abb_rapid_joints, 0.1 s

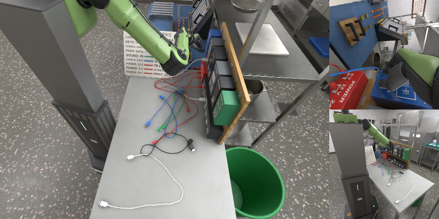R joints -14 53 105 -46 6, 467 -505 1026, 21 -70 -68, 97 24 5, 2, tips 15 35 124, 16 59 126, 7 45 63, -10 43 55. Torso joints 872. Base. Camera -503 -574 1628, 58 18 -79, 32 -95 2
MoveAbsJ [-14.2,52.7,104.9,-46.4,5.7], vmax, fine, tool0;
g_MoveTo 2.3;
Set_thumb [15.4,34.9,123.9];
Set_index [16.0,59.5,125.7];
Set_middle [6.8,45.0,62.8];
Set_ring [-9.8,43.2,55.2];
Set_torso [871.6];
Set_base [0.0,0.0,0.0];

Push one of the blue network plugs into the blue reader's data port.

MoveAbsJ [-14.7,53.5,104.7,-45.8,6.6], vmax, fine, tool0;
g_MoveTo 0.0;
Set_thumb [17.6,60.7,113.0];
Set_index [20.5,33.1,113.8];
Set_middle [6.7,45.0,62.9];
Set_ring [-9.9,43.2,55.1];
Set_base [0.1,0.0,0.0];
